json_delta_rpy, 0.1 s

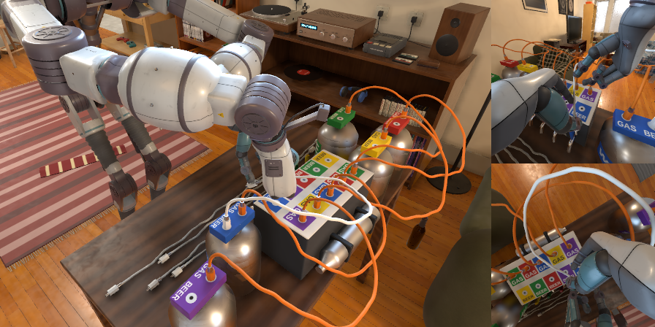R 946 -77 282, -28 74 -61, 35 -52 -78, 9, tips 21 37 153, 23 79 155, 9 54 93. L 866 -76 234, 41 -35 -84, -76 -64 -11, 24, tips 21 -27 153, 22 -89 155, 8 -54 93. Base. Camera 1249 -584 781, -51 59 -63, 76 65 -1

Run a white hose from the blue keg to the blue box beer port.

{"right": {"position": {"x": 0.3, "y": 0.1, "z": -0.5}}}
